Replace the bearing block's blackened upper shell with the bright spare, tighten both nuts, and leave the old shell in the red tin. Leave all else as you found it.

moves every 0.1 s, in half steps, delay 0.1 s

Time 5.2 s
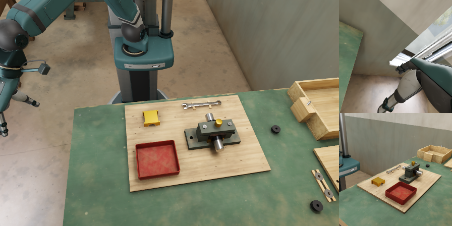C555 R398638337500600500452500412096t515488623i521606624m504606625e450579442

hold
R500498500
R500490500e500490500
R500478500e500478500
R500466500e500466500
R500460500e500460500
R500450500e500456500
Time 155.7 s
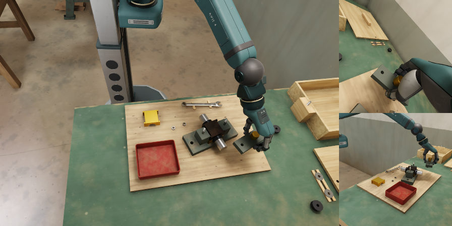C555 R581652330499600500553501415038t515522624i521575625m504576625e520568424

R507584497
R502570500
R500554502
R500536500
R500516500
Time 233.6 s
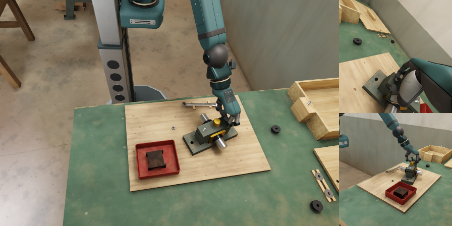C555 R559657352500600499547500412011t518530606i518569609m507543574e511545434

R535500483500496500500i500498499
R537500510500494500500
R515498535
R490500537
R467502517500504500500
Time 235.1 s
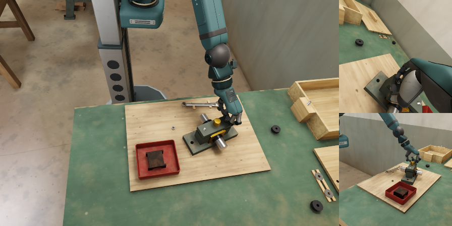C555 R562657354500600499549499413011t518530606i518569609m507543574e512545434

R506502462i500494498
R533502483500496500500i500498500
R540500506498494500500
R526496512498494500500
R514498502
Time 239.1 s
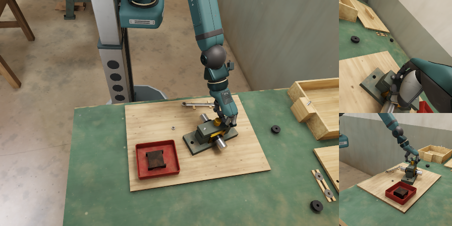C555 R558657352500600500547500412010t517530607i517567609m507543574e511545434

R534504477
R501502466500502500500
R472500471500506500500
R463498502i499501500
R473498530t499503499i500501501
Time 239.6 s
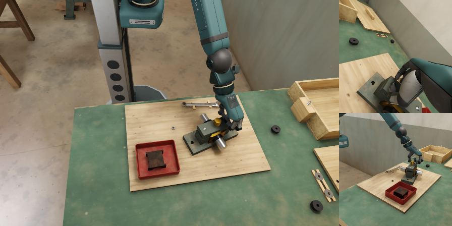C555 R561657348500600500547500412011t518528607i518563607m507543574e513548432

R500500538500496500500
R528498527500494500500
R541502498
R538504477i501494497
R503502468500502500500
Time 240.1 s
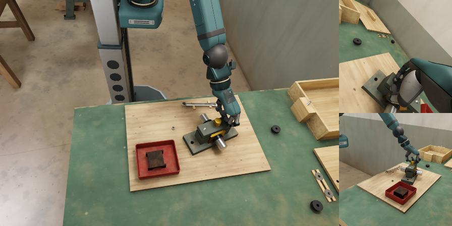C555 R562657353500600500549500413010t517530606i517567609m507543574e513546434

R470498471500506500500i500499499
R462498500
R475500529
R502500539500496500500
R526498526500494500500
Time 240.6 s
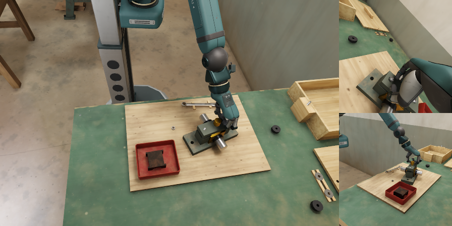C555 R558657351500600500547500411008t517530606i518564607m507543574e511546433

R540502500500494500500i500498499
R540504478t500499500i501495499
R505502468500502500500
R470498471500506500500i500499500
R460498500t499502499
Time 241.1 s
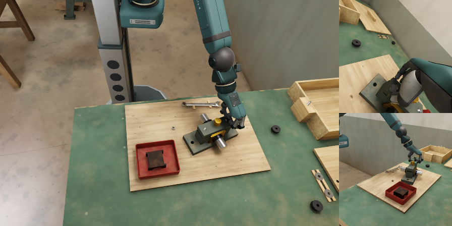C555 R564657350500600500549500413011t518528607i518564608m507543574e513548432

R473500528t499503499
R502500539500498500500
R524498528500494500500
R526500504500496500500
R516502486
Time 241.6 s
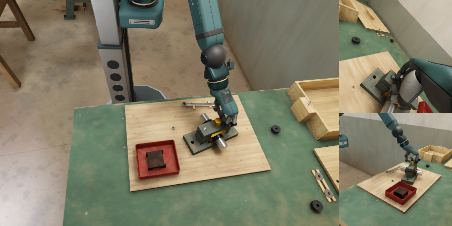C555 R559656353500600500548500412010t517530606i517568609m507543574e511545434

Ri501495498
R495500491500502500500
Ri500499500
R500500500500500500500i500501500
R498500502
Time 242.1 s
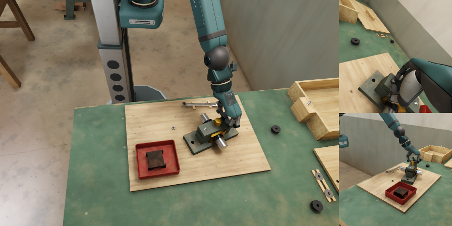C555 R561657351500600500548500412008t517530606i518563607m507543574e512546433

R487500506500502500500i500501500
R480500513
R499500520500498500500
R525502520500494500500
R541502498i500497499
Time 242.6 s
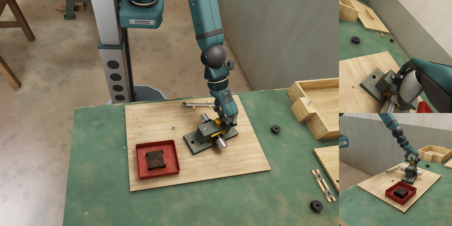C555 R558657353500600500547500412010t517530606i517567608m507543574e511544434

R538504477i501494498
R503502466500502502500
R472498471500506500500i500499500
R474498496500504500500
R492500513500500500500t495503499
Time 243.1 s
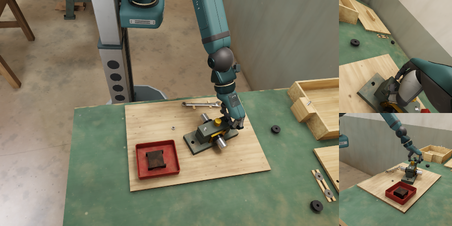C555 R562657349500600500548500412011t522527607i518563607m507543574e513548432

R505502519
Rt500501500
Rt501500500
R500500500
R502496502t500497500i500502500
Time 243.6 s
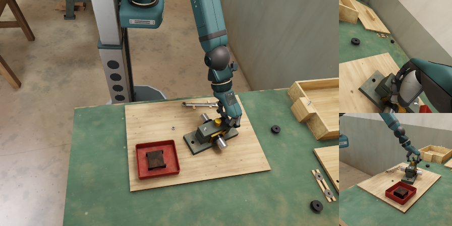C555 R561657351500600500548500412008t517531606i518564608m507543574e512546433

R500472502
R492452501498500500500i500502500
R465454505490504497500
R438474509485510492500
R420490510481512491500
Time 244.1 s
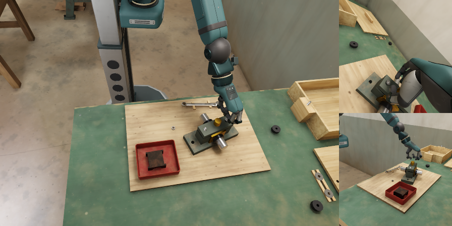C555 R559650351501600497547497412012t517528606i518566608m507543574e510541436

R414498509481514491500
R413500511481514491500
R411502511479514493500
R411502511479514493500
R412504509479516493500
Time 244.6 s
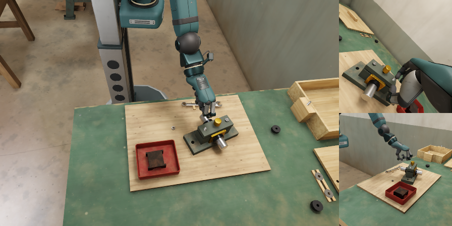C555 R538648354508598479535478409012t517528606i518566608m507543574e500534440

R412510509479516495500
R416524509481516495500
R434552506484512496500
R457578504490508498500
R478582501494504501500
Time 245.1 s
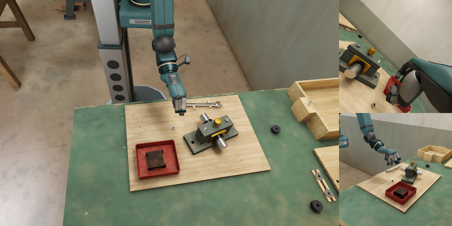C555 R518653356510592462521460411012t517528606i518566608m507543574e494536436

R490570500
R496540499
R498516500
hold
hold
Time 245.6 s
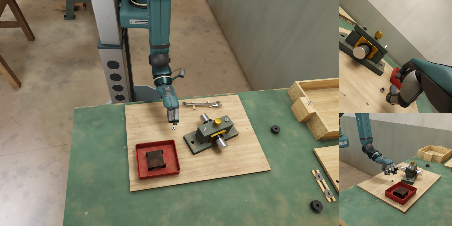C555 R515667355509591459520458411012t517528606i518566608m507543574e495547426

R502502498508500501500
R503506496514500502500
R503508496520500503500
R503512496523500506500
R503514494527500506500
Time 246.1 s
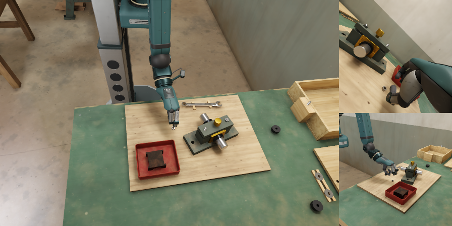C555 R515669355507594467520466408012t517528606i518566608m507543574e495546427

R503516494529500506500
R503514494529500506500
R503514494527500506500
R501516494523500506500
R501520496517500505500
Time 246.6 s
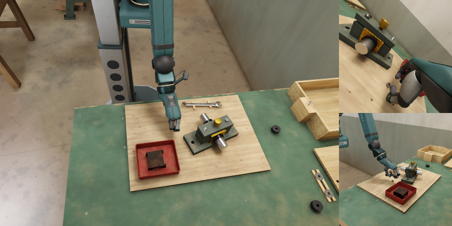C555 R515673355502600491522491403012t517528606i518566608m507543574e495545427

R500524498512500504500
R500526498
R500520500
hold
R500500502500500500500
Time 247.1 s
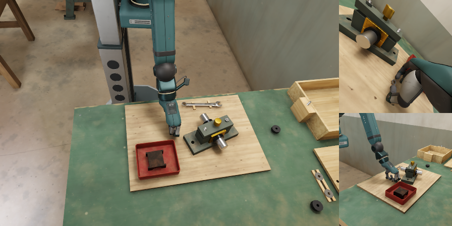C555 R515679354500600500522500403012t517528606i518566608m507543574e496549424

hold
R500500500t500505500i500495500
hold
Ri500495500
Ri500495500
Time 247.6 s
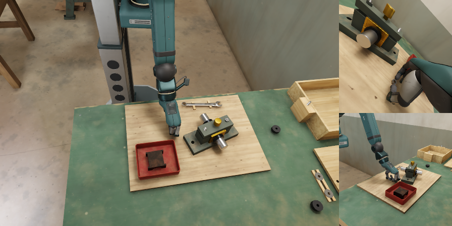C555 R515679354500600500522500403007t517531606i518563608m507543574e496549424

Rt500501500i500495500
Rt500502500i500495500
Rt500503500i500495500
Rt500500499i500499499
Rt501502498i501497497m500500498
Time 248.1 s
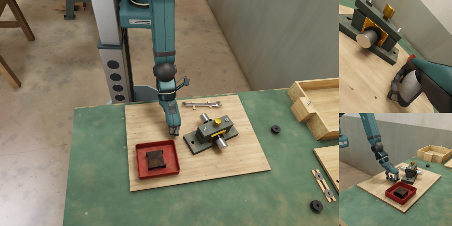C555 R515679354500600500522500403002t517533607i518557609m507543574e496549424

Rm500500497
Rt501504498i501496498
Ri501495498m500500497
Rt500504498i501494498m500500497
Rt500505498m500500497
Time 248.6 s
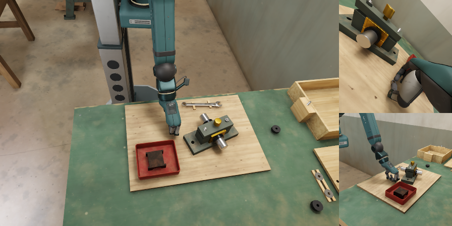C555 R515679354500600500522500403002t518534606i519557608m507543571e496549424

Ri501493497m500500497
hold
Rt500507497i501492496m500500497
hold
hold
R500498500t501508496i502491495m500501498
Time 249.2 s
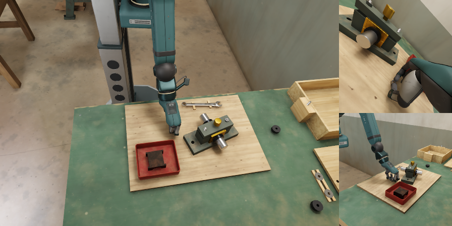C555 R515678354500600500522500403001t518534606i518557608m507543566e496549424

R500492500
R500482500
R500472500m500501498
R500456500
R500440500
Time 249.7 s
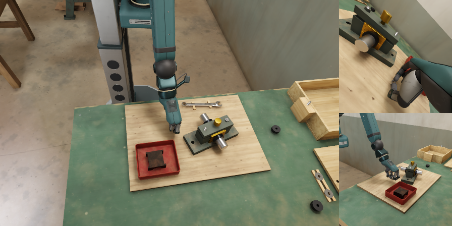C555 R515674355500600500522500403002t518534607i519557608m507545563e495547426

R500418500
R505404497
R524404487500496500500
R548418475500492500500
R575450461500488500500
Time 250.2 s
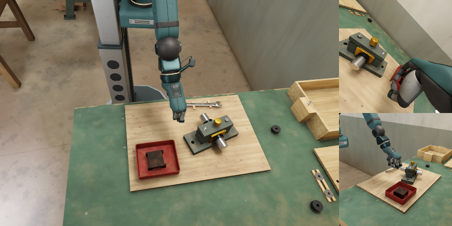C555 R518653353500600500524500403002t518534607i519557608m507545562e494536437

R590480451500486500500
R590498453500486500500
R579504459500488500500
R554514476
R530524488
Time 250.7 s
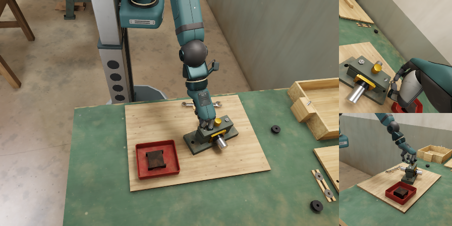C555 R539649342499600500535500406002t518534607i519557608m507545562e501541433

R511520496
hold
hold
hold
R500506500
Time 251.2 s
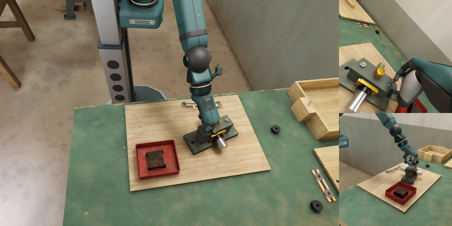C555 R541652341500600500535500406002t518534607i519557608m507545562e503544431

R500510500
R500510498
R500508498
R502506500500498500500
R501504504
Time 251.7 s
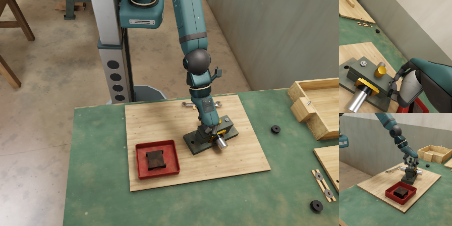C555 R541654341500600500535500406002t518534607i519557608m507545562e503545430

R499502506500500500500
R495504505
R494504501
R494504499
R498504500
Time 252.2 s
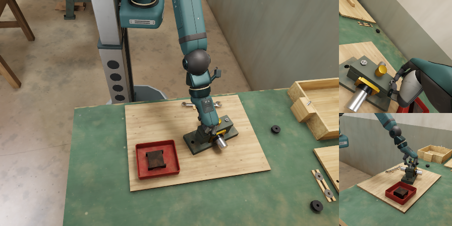C555 R541654341500600500535500406002t518534607i519557608m507545562e503545430

R502504502
R502504502
R502504502
hold
hold
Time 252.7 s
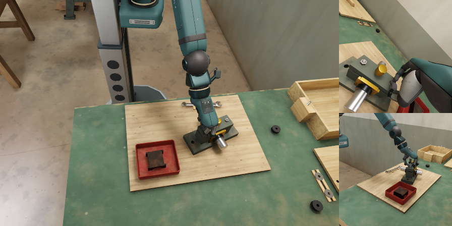C555 R541655341500600500535500406002t518534606i519557608m507545562e504546430

R500500500
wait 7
Rt500505498i501494497
R502502502t500502499i500498499
R502504502t500499500i500501500
Rt500496501i500504500
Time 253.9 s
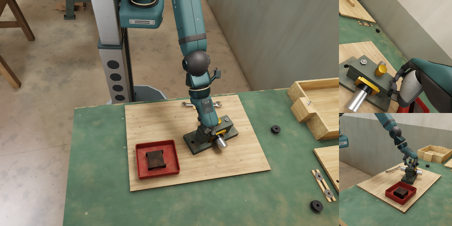C555 R541655341500600500535500406002t518534606i519557608m507545562e504546430

Rt500494501i499507500m500500501
Rt500497500i499508500m500499505
Ri499504499m500499506
Rm500500506
Rm500500506
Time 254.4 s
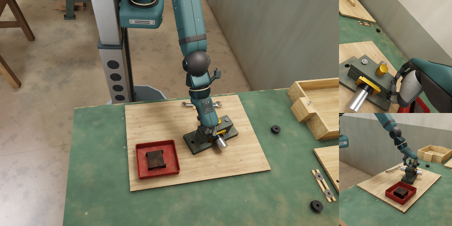C555 R541656341500600500535500406010t518530607i518565608m507544567e504546430

Rm499500505
Rm499499504
hold
Rm500500502
R501500504
R505504519500498500500
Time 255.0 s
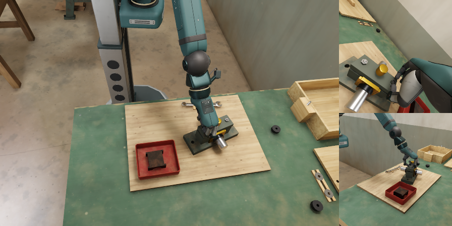C555 R541655341500600500535500406009t518530606i518564607m506543574e504546430

R506506529
R485504516500502500500
R470504495502506500500i500497500
R480504473i501494499
R504502462500500500500i501493499
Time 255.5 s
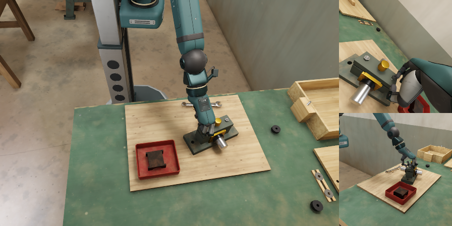C555 R538656343500600500534500406010t518530606i517567608m506544574e503544430

R530500478500496500500i500498499
R538500506500494500500
R519498533498494500500
R496498540498498500500i500501500
R468500522500504500500
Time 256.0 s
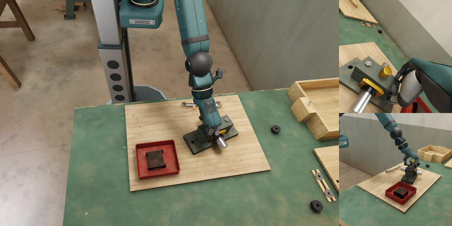C555 R543656343500600500537500407009t517529607i518563607m506544574e505546429

R460500494502508500500
R470504469i500495499
R500502462500502500500i500493498
R531500480500496500500i500498500
R540500506500494500500
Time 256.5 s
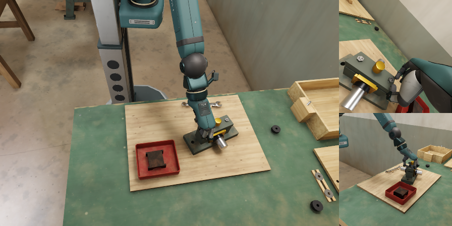C555 R539656339500600500534500406009t518530606i518563608m506544574e503547428

R519498533
R494500540t502503499
R468500522500504500500
R460500494500506500500
R472502469i500495498
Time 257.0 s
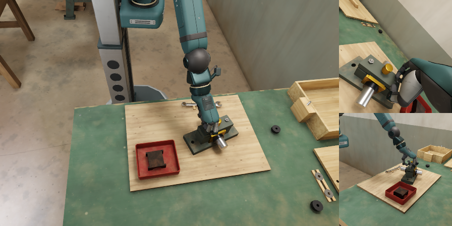C555 R541656344500600500535500406011t518530606i518569610m506544574e504544431

R502502462t500499500i501494497
R530500478500496500500i500498499
R538500506500494500500
R519498533t502502500
R494500540t503503499
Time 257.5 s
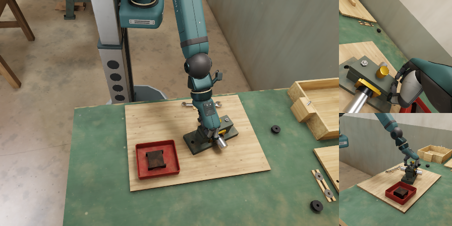C555 R543656340500600500536500407011t516528607i518564607m506544574e505547429

R468500522500504500500t501501499
R460500494500506500500i500499500
R472504471502506500500
R502502464i501494498
R532500479500496500500
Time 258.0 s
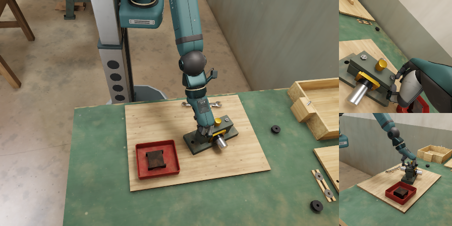C555 R538656341500600500534500406009t518530606i518565608m506544574e503545430

R538500506500494500500i500499500
R518498531498494500500
R492500539500498500500t501503500
R468500522500504500500t500501500i500501500
R460500496500508500500i500499499
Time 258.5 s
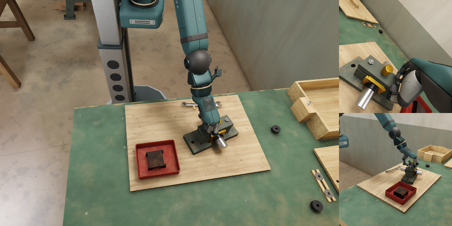C555 R542656344500600500537500407011t518530606i518568609m506544574e504545431

R472504471i500494498
R502502462i501493497
R532500477500496500500i500497499
R540500506500494500500i500499500
R519498533i500501501
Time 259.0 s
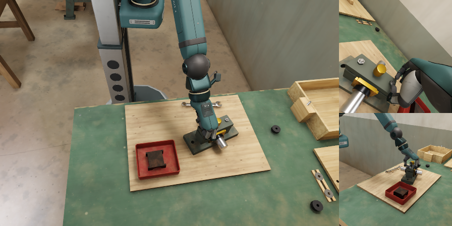C555 R541657339500600500535500406011t515528607i518563607m506544574e504547428

R494500540
R469500520500504500500
R460500494500506500500
R472502471502506500500
R501502464502502500500i500494497
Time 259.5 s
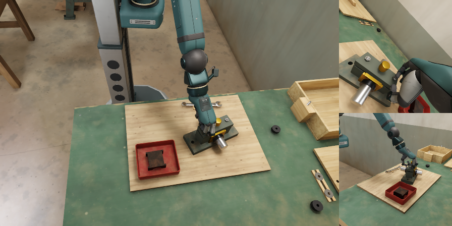C555 R538656343500600500534500406011t517530606i518567609m506544574e503544431

R532500479500496500500i500497499
R538500506500494500500i500499499
R518498531i500500501
R494502540
R468500522500502500500
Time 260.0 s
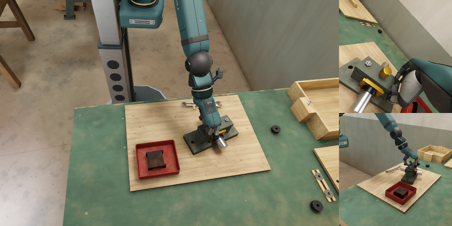C555 R543656343500600500536500407009t517530606i518564608m506544574e505546429

R460500496500506500500i500499499
R472504469
R502502462i500493497
R530500478500496500500i500497499
R538500506500494500500i500499500
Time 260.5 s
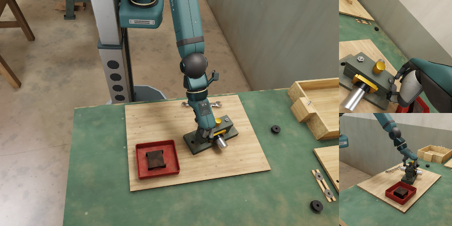C555 R540656339500600500534500406009t517530606i518563607m506544574e503547429

R520498531i500501501
R494500540
R468500522500504500500
R458500500500506500500
R462504494i500494498
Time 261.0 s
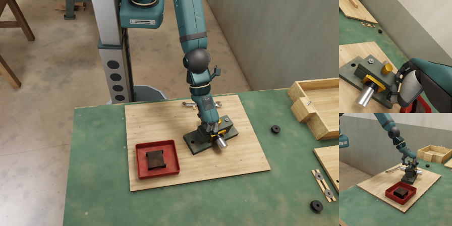C555 R541656344500600500535500406012t517530606i518570610m506544574e504544431

Ri500493497
hold
Ri500499500
R501498494i500501500
R508498475i500501501
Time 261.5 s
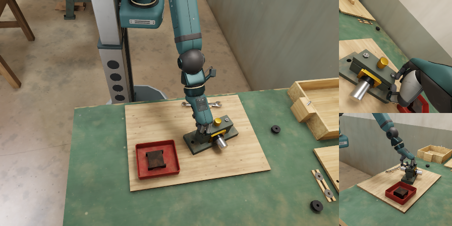C555 R537657344500600500534500406008t518530606i518563607m506544574e502544431

R520500465
R532502478500496500500
R538500506500494500500
R522498532
R496500540t503501499
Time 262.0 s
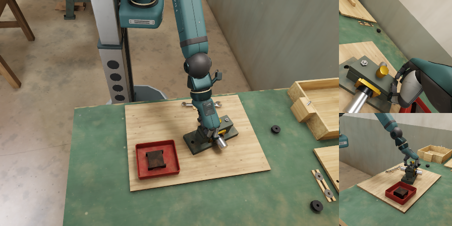C555 R543656341500600500536500407010t516529607i518564608m506544574e504547429

R468500522500504500500t501500500
R460500496500506500500
R472502471i500494498
R500502462i500494498
R532500477500496500500
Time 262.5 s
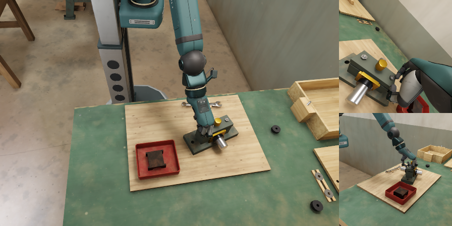C555 R538656341500600500534500406010t518530606i518564608m506544574e503545430

R540500506500494500500i500500499
R519498533i500501500
R492500541t502503499
R468500522500504500500t500501500
R460502494500506500500i500498500
